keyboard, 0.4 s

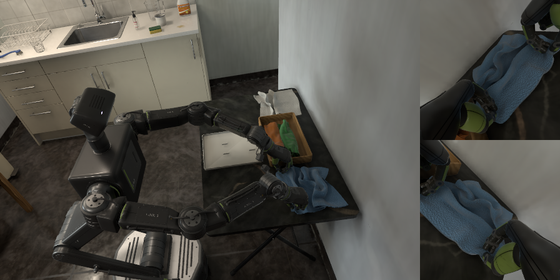R 189 1012 690, 0 100 0, 97 0 23, 2, tips 16 39 122, 23 56 124, 7 56 125, -10 43 56, -22 42 51. L 173 1012 883, 0 100 1, -99 0 17, 0, tips 17 -43 122, 23 -52 124, 6 -56 124, -10 -43 56, -22 -42 51. Base. Camera 1029, -10 66 74, 99 15 0

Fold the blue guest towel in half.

R> a4 r14 s1 x2 L> a4 r14 w1 thumb 0 -1 0 index -1 1 0
